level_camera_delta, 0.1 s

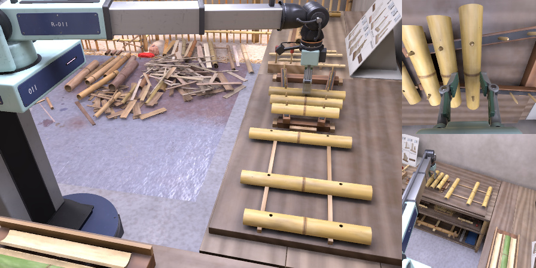R 311 568 1083, 0 100 0, 26 0 96, 46. Camera 670, -4 56 83, 100 6 0

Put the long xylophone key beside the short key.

R487481442500500500508
